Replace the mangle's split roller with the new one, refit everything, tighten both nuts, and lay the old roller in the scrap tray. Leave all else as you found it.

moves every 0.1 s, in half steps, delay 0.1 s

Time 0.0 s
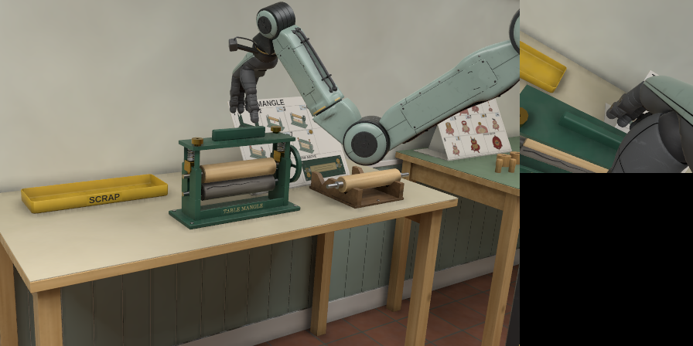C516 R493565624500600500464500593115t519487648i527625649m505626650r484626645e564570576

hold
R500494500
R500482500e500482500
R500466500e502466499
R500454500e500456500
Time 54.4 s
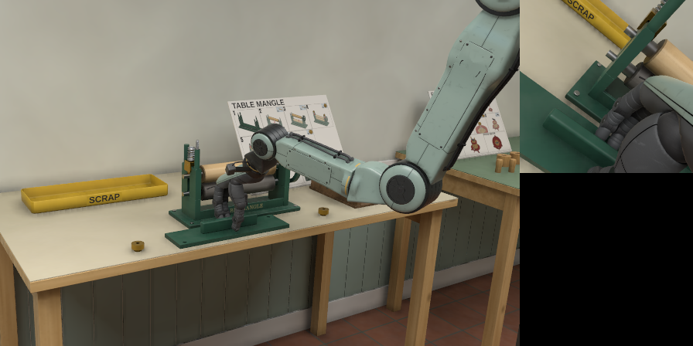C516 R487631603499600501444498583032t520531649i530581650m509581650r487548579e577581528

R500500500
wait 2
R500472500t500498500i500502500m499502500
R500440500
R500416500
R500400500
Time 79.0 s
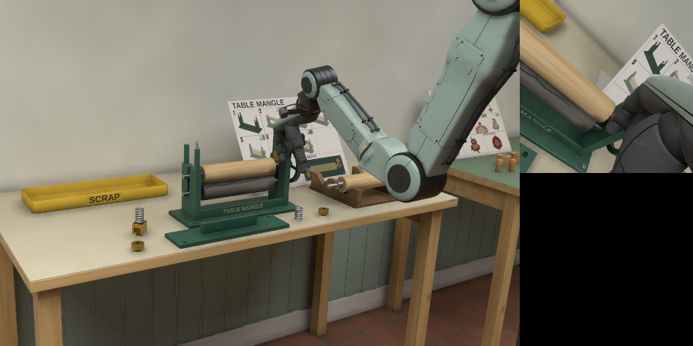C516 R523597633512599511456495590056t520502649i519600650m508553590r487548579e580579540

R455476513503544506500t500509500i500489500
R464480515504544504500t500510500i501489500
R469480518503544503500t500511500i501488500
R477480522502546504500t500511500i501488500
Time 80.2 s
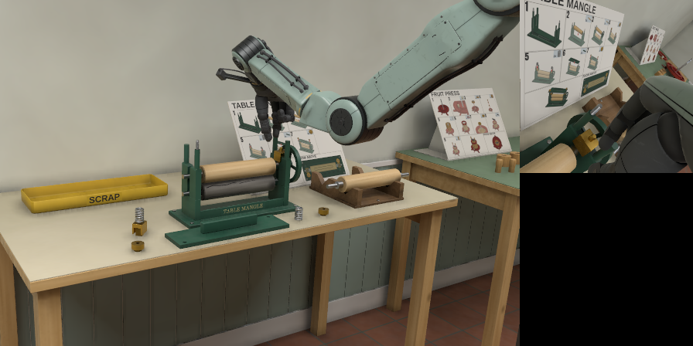C516 R513583650509599505557491582008t520536649i521573650m508553590r487548579e552555561

R525488540502542504500t500502500i500499500m500500501
R521502533502536504500t501508498i501493498m500500498r500500498
R515518525503528503500t500502500i500501500m499500500r500500501
R509536514501514501500r500500501
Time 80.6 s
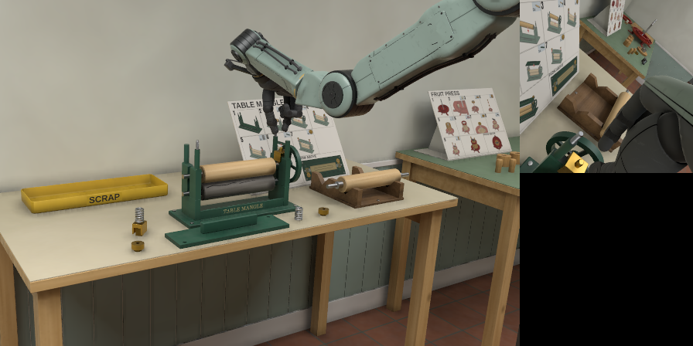C516 R518581658506600504580493559005t520537648i521571650m508553589r487548579e548543571

R502544504
R499530499
R499510499
hold
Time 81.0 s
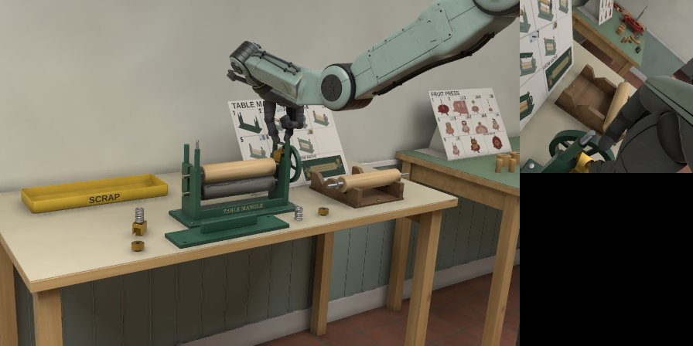C516 R519589660506600504584493554006t520538649i521573650m507553589r487548580e548541573

hold
hold
hold
R497514497500502500500
R494528494501502499500
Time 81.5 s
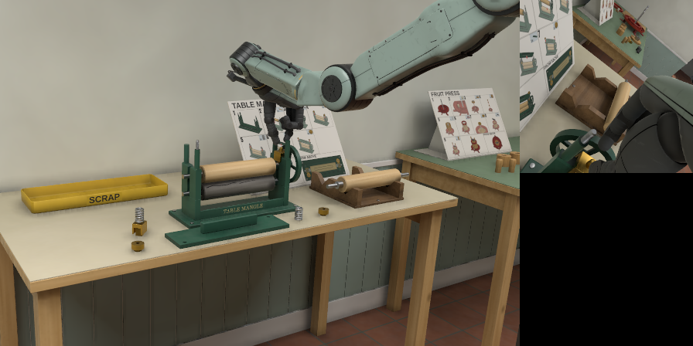C516 R519589660506600504584493554006t520538649i521573650m507553589r487548580e549541573

R496528496
R499522499500500500500t500502500i500499500
R504512501t500505500i500496500
R506504503
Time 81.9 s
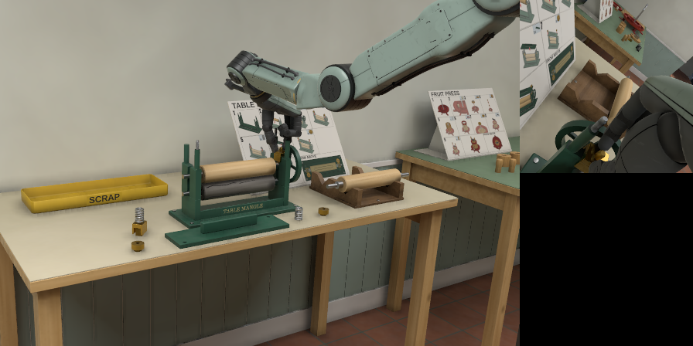C516 R519595659507600504584492553005t520538649i521573650m507553589r487548580e548541572

R506502503t500502500i500502500
Rt500504499i500498499m500500499r500500499
R501502501t501508497i501494498m501500496r500500497
Rt501509497i501493498r500500496
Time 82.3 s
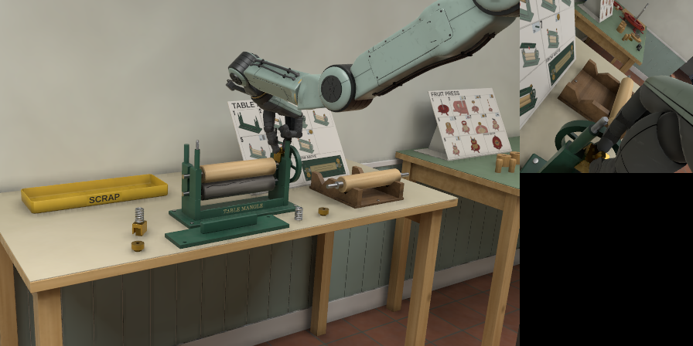C516 R519595660507600504584492553002t520540649i522569649m507553589r487548580e548541572

Rt501510497i501492498m500500496
Ri502491497m500500496r500500496
R500500500t501510497m500500496
Ri502490496m500500496r500500497
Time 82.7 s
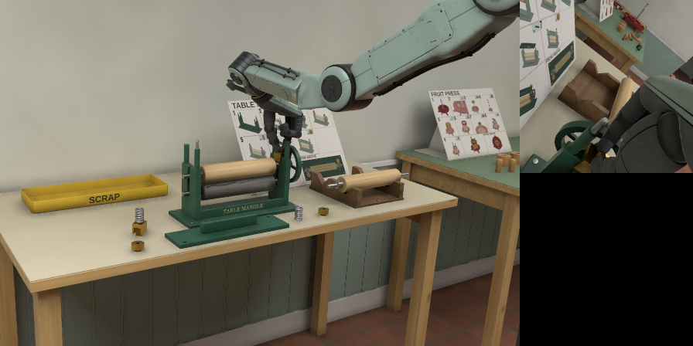C516 R519595660507600504584492553000t520544648i522568649m508553584r487548576e548541572

Rm500500496r500501497
Rt501510497i501490497m500500496r500501497
hold
Rm500501497r500501497
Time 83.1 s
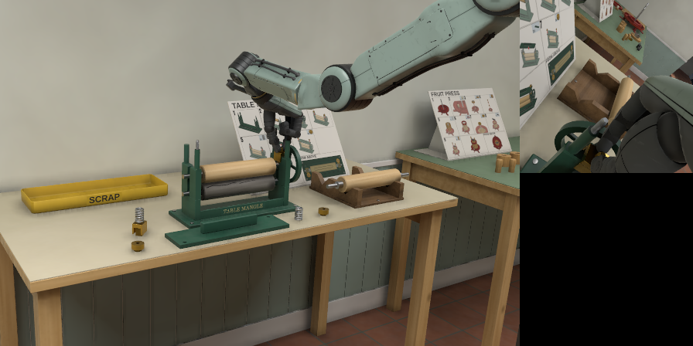C516 R519595660507600504584492553000t520544648i522568649m508553579r487549571e548541572

hold
hold
R500496500m500500499r500502498
R500492500
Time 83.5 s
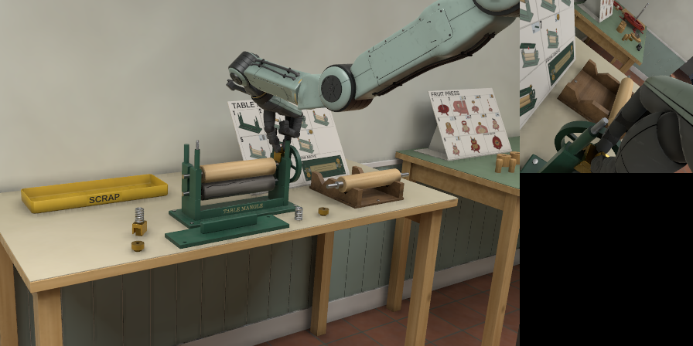C516 R519595660507600504584492553000t520544648i522568650m508554577r487550569e548541572

R500488500
R501488499
hold
R500496500
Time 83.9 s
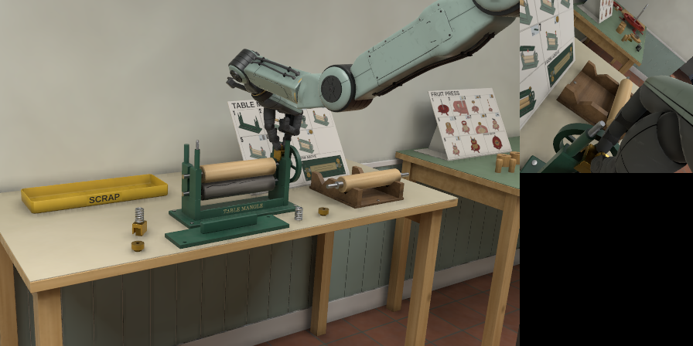C516 R519593660507600504584492553000t520544648i522568650m508554576r487552567e548541572

hold
hold
R499488499
R499474499
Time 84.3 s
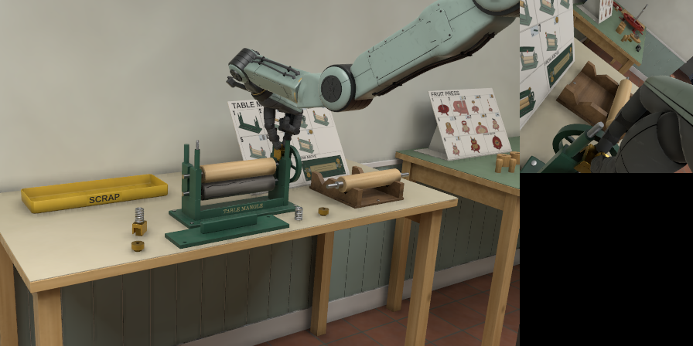C516 R519593660507600504584492553000t520544648i522567650m508554576r487552567e548541572

R500462500
R503452500
R506440500500492500500
R510438501499484499500
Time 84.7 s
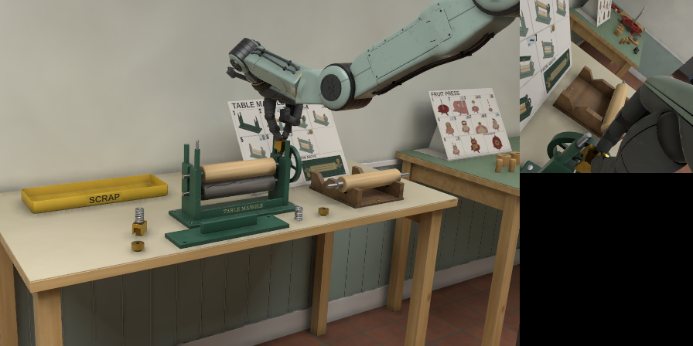C516 R519585660507600504584492553000t520544648i522568650m508554576r487552567e548540573

R516456504499476499500
R520476508501470499500
R523492508501466499500
R524496506500466497500
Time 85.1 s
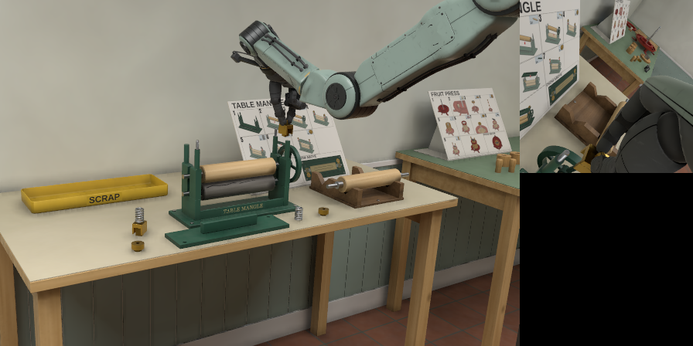C516 R522575661506600505573492568000t520544648i522568650m508554576r487552567e552546571

R523500505500466497500
R523500505501466499500
R523502505501466499500
R521504506501466499500
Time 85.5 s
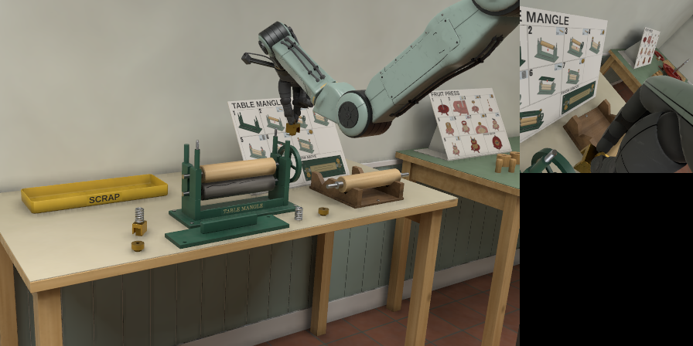C516 R528575663506600507552491585000t520544648i522568650m508554576r487552567e559555567

R523506508500466500500
R524506506500466500500
R524506506501466499500
R521510506501466499500
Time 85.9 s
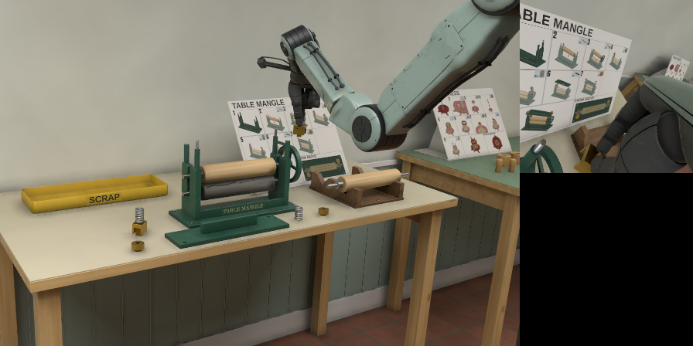C516 R533576664505599509528490596000t520544648i522568650m508554576r487552567e567561565

R521514506500466500500
R521518506500466500500
R524526506500468500500
R524534506500468500500
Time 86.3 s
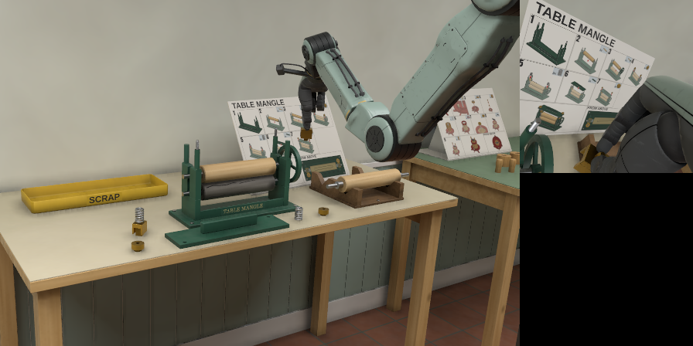C516 R537579666504599510501490599000t520544648i522568650m508554576r487552567e575566563

R521550506500468500500
R520570505500470500500
R514588502500480500500
R507598501500490500500
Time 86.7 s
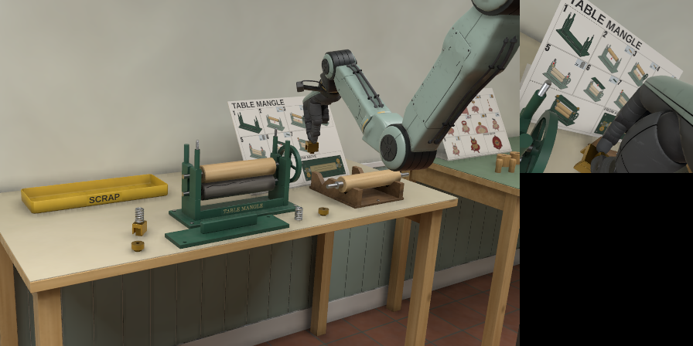C516 R542591667502599511477490597000t520544648i522568650m508554576r487552567e583570560

R503600500
R501598499t502511497i502489496
R501584499
R501562499
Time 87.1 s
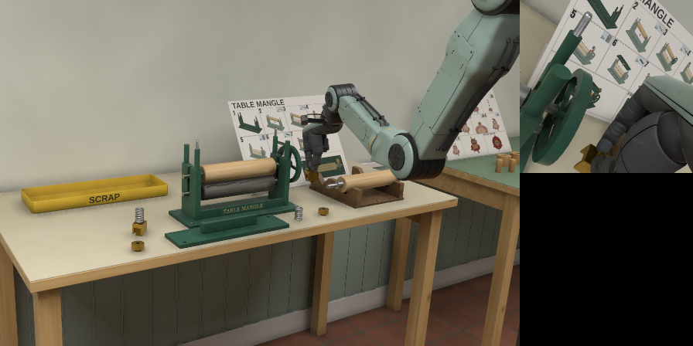C516 R543613668502599510472491596000t520544648i522567650m508554576r487552567e586574555

R500532500
R499510499
hold
hold
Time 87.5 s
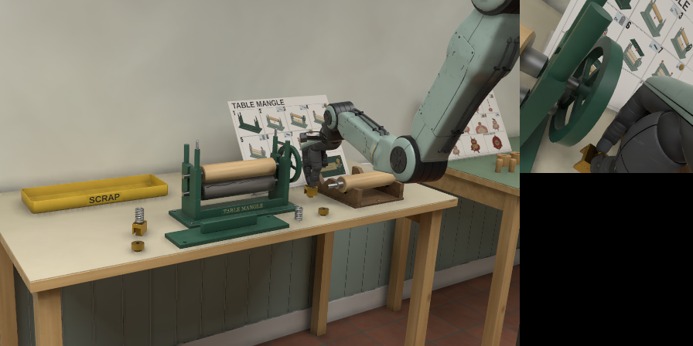C516 R543621668502599511472490596000t520544648i522567650m508554576r487552567e586574554

hold
hold
R500516500499498499500
R499534501498498496500t501508498i501492497
R499528501t500503499i500497499
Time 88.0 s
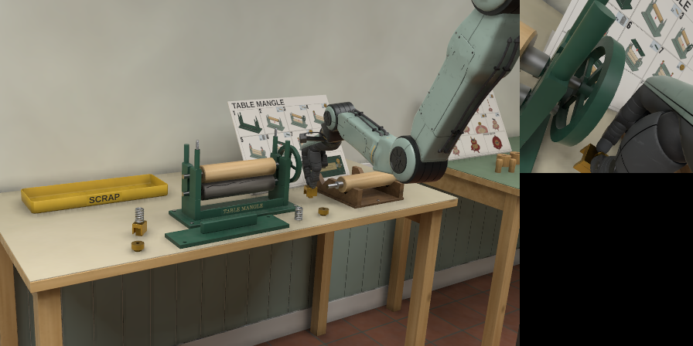C516 R543623668502599510472491595000t520544648i522567650m508554576r487552567e586574554

R499512501t500499500i500501500
R500504500
Rt500499500i500501500
Rt500498500i500501500
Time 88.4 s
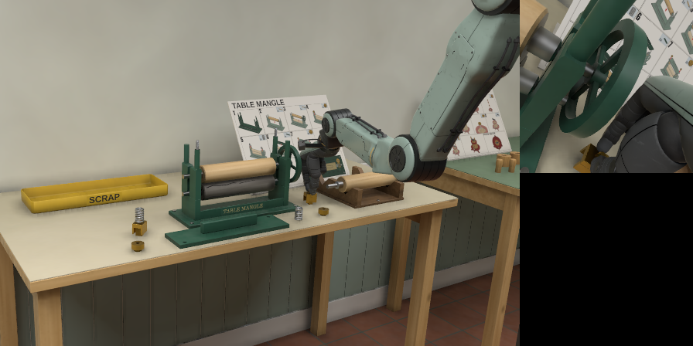C516 R543627668503599510472491595000t520543648i522569650m508554576r487552567e586574555

R500502500t501497500i500502500
hold
Rt501497500
hold
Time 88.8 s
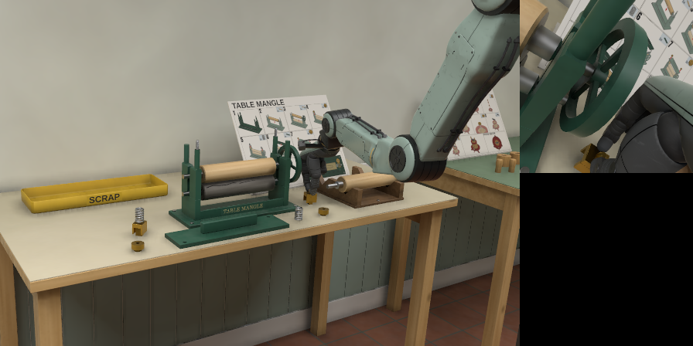C516 R543627668503599510472491595002t520541648i522571650m508554576r487552567e586574555

hold
R500484500
R500472500
R500480500t500501501m500500502r500499502
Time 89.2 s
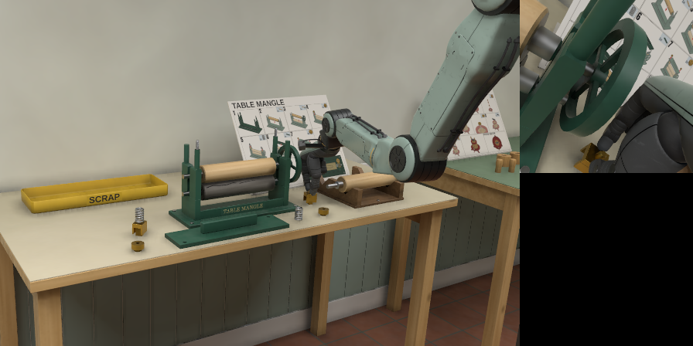C516 R543626668503599510472491595004t520539648i522571650m508554576r487552567e586574555

R499494499t499500501i499501500r500498506
Ri499502500m500499508
Rm500499505r500499506
Rt500499500m500500505r500499506
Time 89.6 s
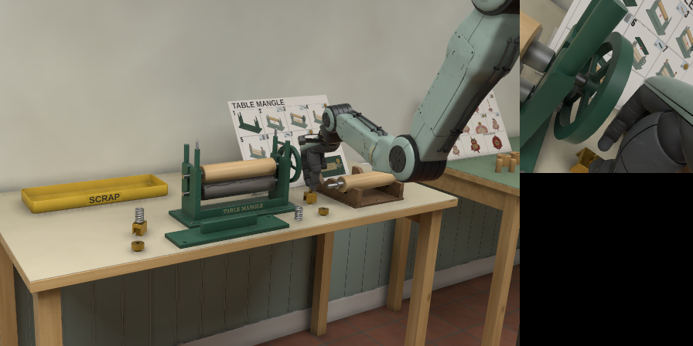C516 R543623668503599510471491595005t520539649i521572650m508553579r487550572e586574555

Rt500494501i500508502m500499506r500499505
Rt499479503i501523503m499503528
Rt500462502i504537502m497527555r500499502
Rt500458499i508540498m499563559
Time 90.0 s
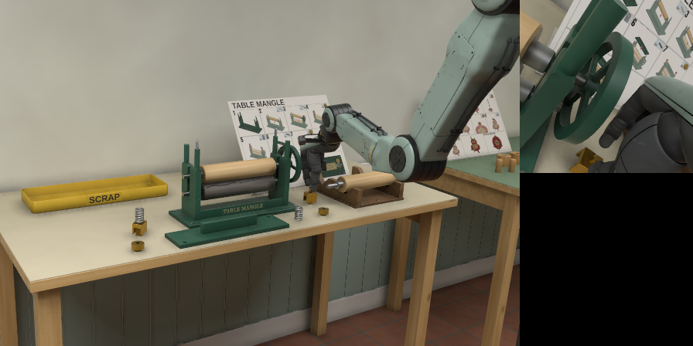C516 R543623668503599510472491595015t519533650i521582652m508551591r487549578e586574555

Rt501467495i507528496m500563538r500500502
Rt500482496i506516497m503543512r500500501
Rm502522501
Rm501511500
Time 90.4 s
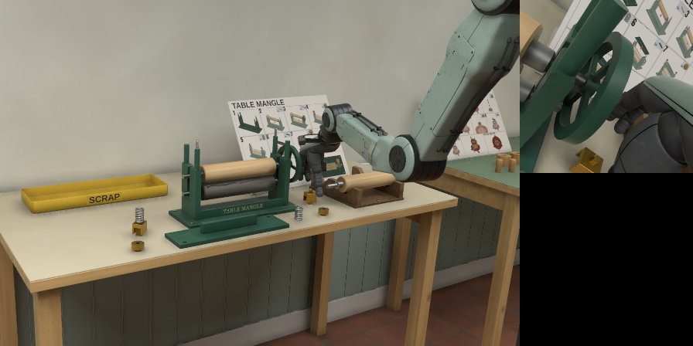C516 R543623668503599510471491595111t520489648i529622650m507615650r487548580e586574555

hold
R500496500t500502501i500496501m500498500
R500472500t500506502i500492501m500493500
R500446500t500509501i500490500m500490499
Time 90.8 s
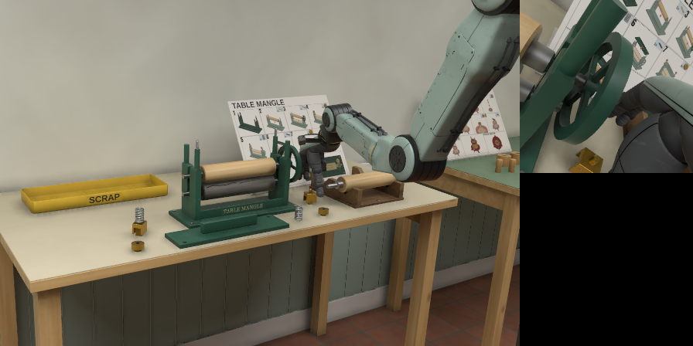C516 R543623668503599510472491595115t519487647i531624649m508625650r487548580e586574555

R500422500t500511501i500490500m500489500
R501408499t500511500i500490500m500489500
R500400497t500510499i500490500m500489500
R496402493497498500500t500510500i500489500m500489500
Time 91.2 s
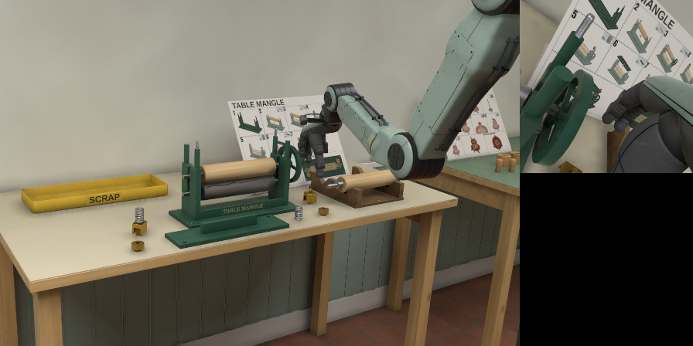C516 R543607668503599511472491595093t519500649i531611650m508612650r487548580e585573556

R488404481497494500500t500510500i500490500m500489500
R481410468497492500500t500505500i500496500m500495500
R469428449497488500500t500503500i500496500m500495500
R458448430496484499500t500503500m500498500
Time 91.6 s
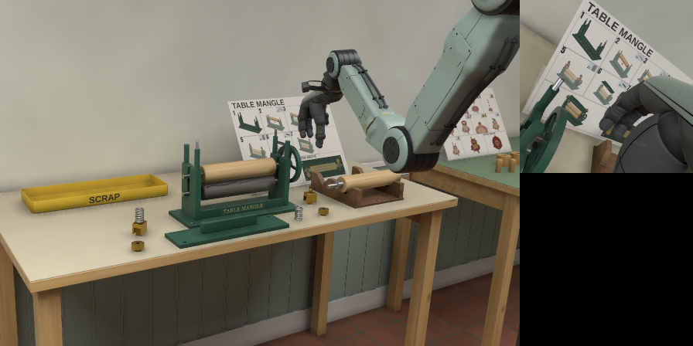C516 R541586663502599510468491594069t519511649i531599650m508599650r487548580e583570560

R453474419496480499500t500503500
R448492415496478499500t500501500m500499500
R450510414493480499500t500505500i500497500m500496500r500500498
R448518415494480500500t500501500i501500500m501500500r499500500
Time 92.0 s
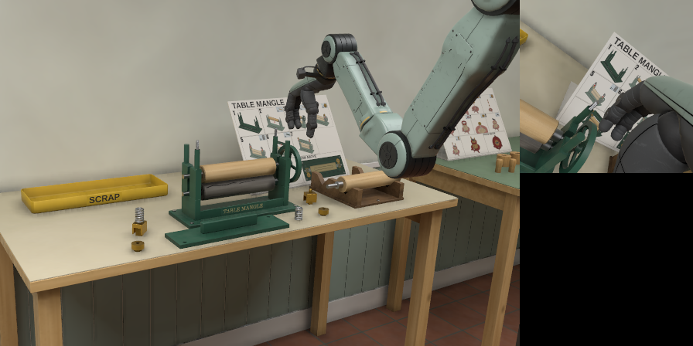C516 R531578646501600509455493589065t519514649i531597650m508597650r487548580e580573554

R448522415494478500500t500501500i500501500m500501500r500500501
R450520414494478500500m500502500r500500501
R450520414494480500500
R450522414494480500500
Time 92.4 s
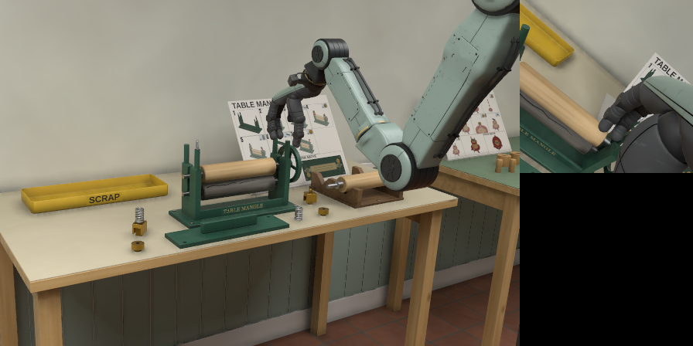C516 R519582628501600506442495581063t519515649i531597650m508597650r487548580e579577545

R448520415494478500500
R450520416494478500500
R450520416494480500500
R453518419496480502500
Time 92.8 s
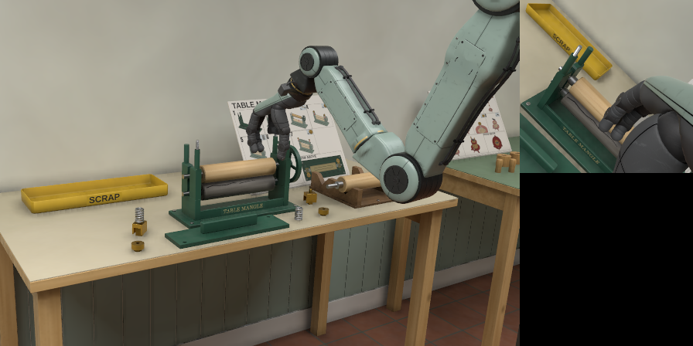C516 R508587608500600503429498571063t519515649i531597650m508597650r487548580e579580536

R460520432496484502500
R470520450496488502500
R484512474
hold
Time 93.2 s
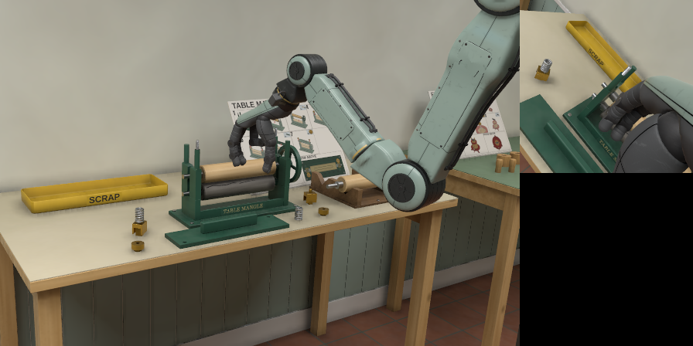C516 R499591593500600501421499561063t519515649i531597650m508597650r487548580e579582530

hold
hold
hold
B507500493
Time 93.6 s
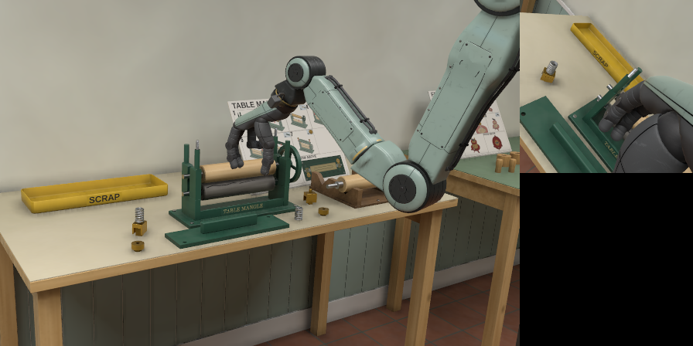C516 R498592592499600500421500561063t519515649i531597650m508597650r487548580e579582530

B518500481
B529499469
R495506503 B538499458
B545498452
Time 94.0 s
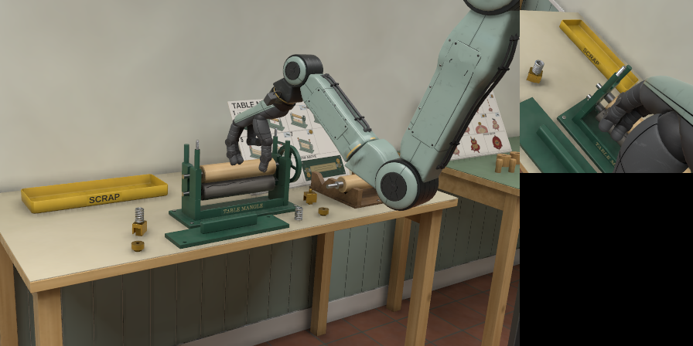C516 R497591600499600500424499566063t519515649i531597650m508597650r487548580e574582534

R500500503 B549498446
B550498445
B548498447
B543498453
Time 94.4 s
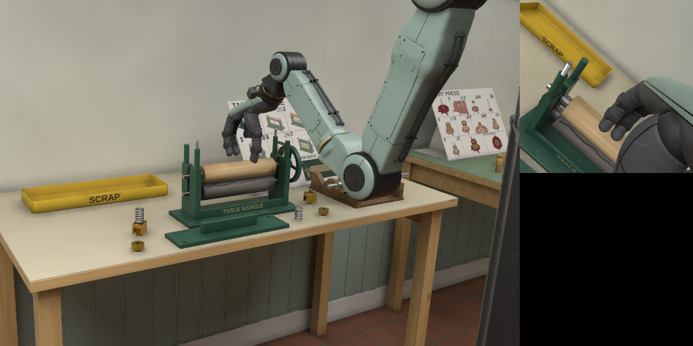C516 R493591625499600500436500577063t519515649i531597650m508597650r487548580e558582546

B535499462
B524499474
R502498496 B512500486
R502496495
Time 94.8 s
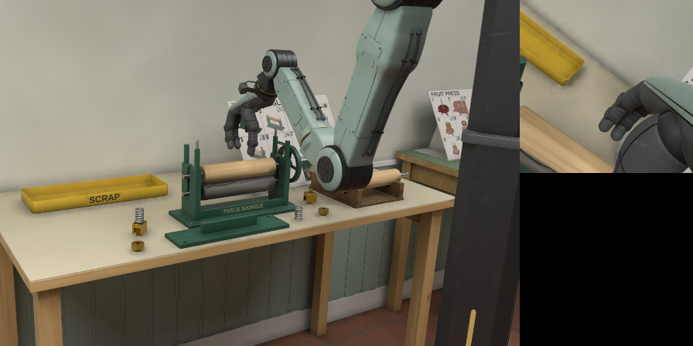C516 R492592643500600500446500584063t519515649i531597650m508597650r487548580e548582557

hold
hold
hold
R499504502
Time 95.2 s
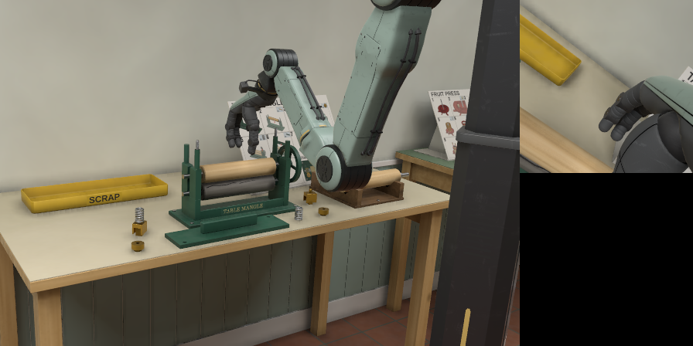C516 R493591643499600500446500584063t519515649i531597650m508597650r487548580e548582557

R500516500
R502532501
R501538503501500498500
R501540503
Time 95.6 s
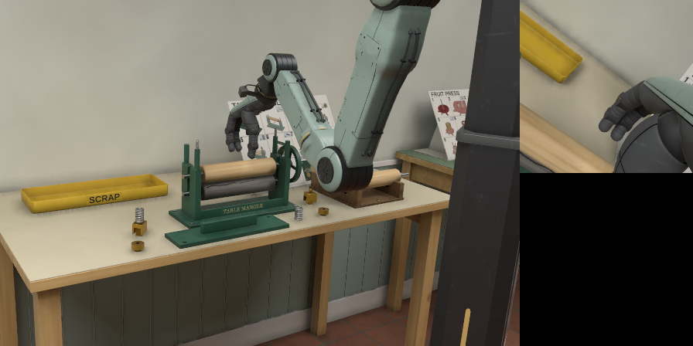C516 R493595643499600500446500584063t519515649i531597650m508597650r487548580e549582556

R499544502
R500544500t500502500i500498500m500498500
R501538498t500505500i500495500m500495500
R501528498m500495500
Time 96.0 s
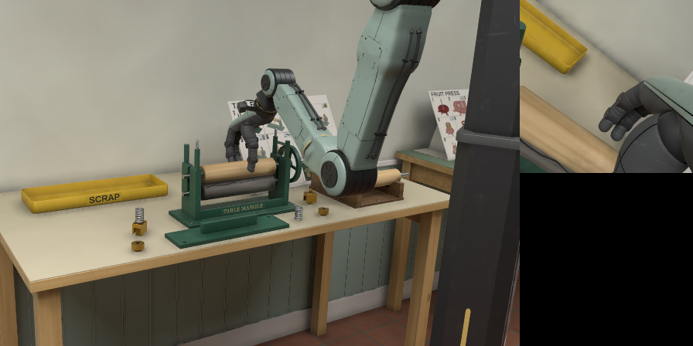C516 R493605644500600500446500584063t519515649i531597650m508597650r487548580e550583553

R500514500t500505500i500495500m500495500
Rt500504500i500495500m500495500
Rt500504500i500495500m500495500
Rt500504500i500495500m500495500
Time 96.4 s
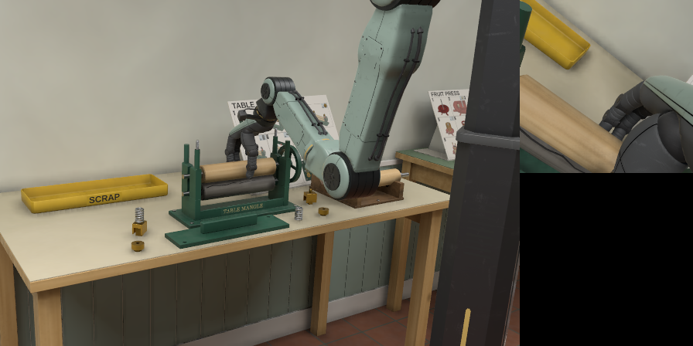C516 R493609644500600500446500584051t520521649i531591650m508591650r487548580e551584551

Rt500504500i500494500m500495500
Rt500504500i500494500m500495500
Rt500501500i500499500m500499500
Rt501516497i499494499m500494498r500500498
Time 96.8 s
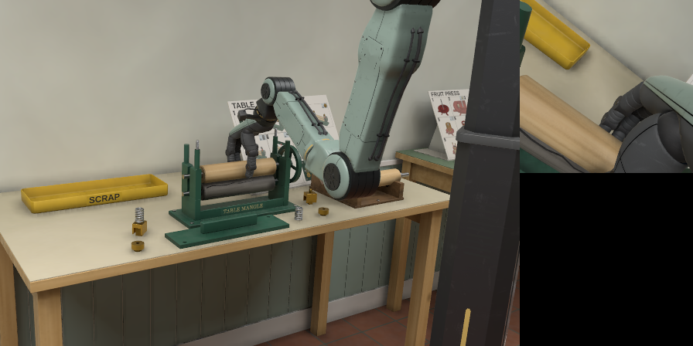C516 R493609644500600500446500584044t520523649i531585650m508586650r487548580e551584551

Rt502530492i499488496m500488495r500500496
Rt503539487i498482494m499482493
Rt503537488i498482495r500500496
Rt503537488i498480495m499481493r500500497
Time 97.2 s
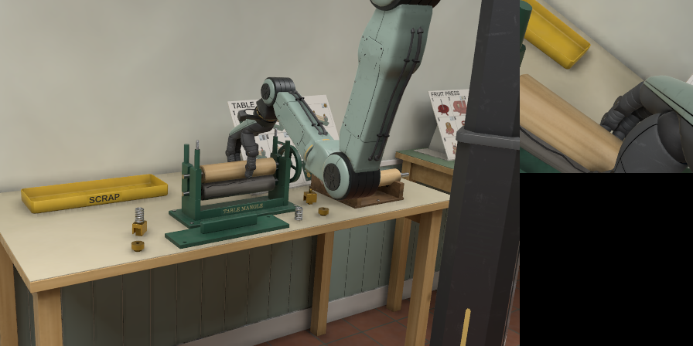C516 R493609644500600500446500584040t520526648i531585650m508585650r487548576e551584551

Rr500500497
Rt504537488r500501497
hold
Rr500501497
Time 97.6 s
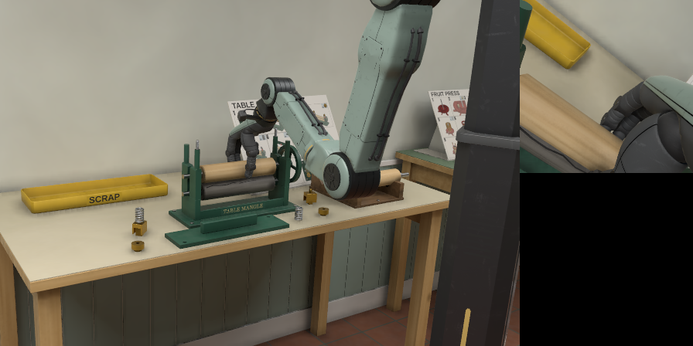C516 R493609644500600500446500584039t520527648i531585650m508585650r487549573e551584551

R498496499
R497494501r500501497
hold
hold
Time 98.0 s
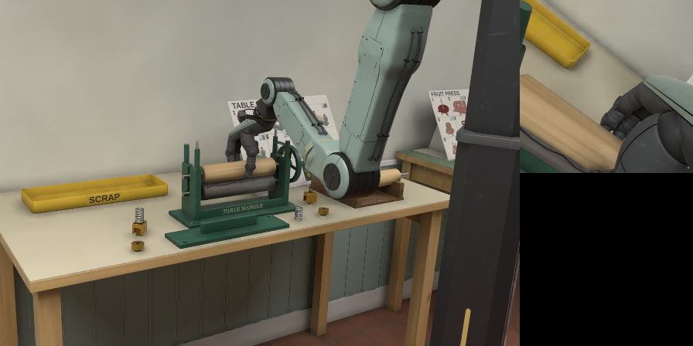C516 R493609644500600500446500584039t520526649i531584650m508585650r487550570e551584551

R498488499r500502499
R498478499
R498466499
R500456500
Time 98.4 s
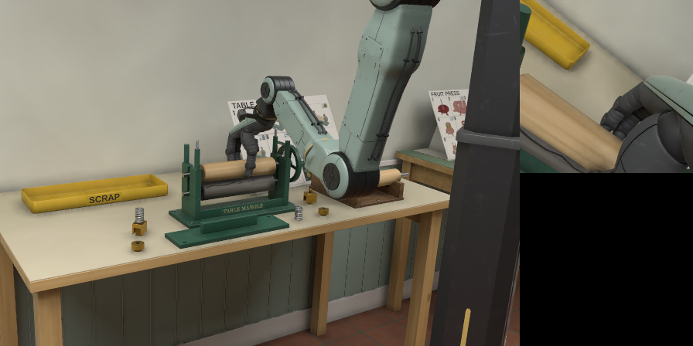C516 R493608644500600500446500584039t520526649i531585650m508585650r487552568e551584551

R500450500
R499438502
R499422502
R502406501
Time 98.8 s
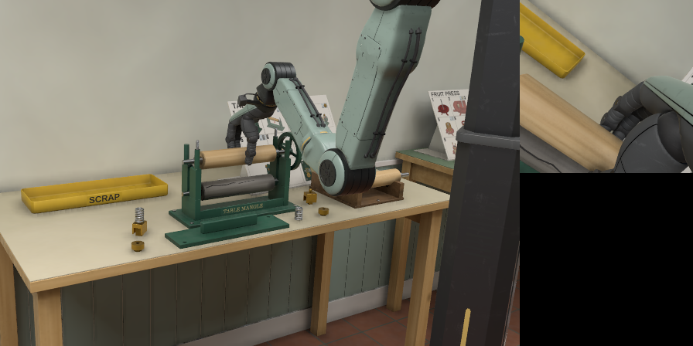C516 R493598644500600500446500584039t520526649i531585650m508585650r487552568e549583555

R508396506
R521396516
R546416535
R568442554
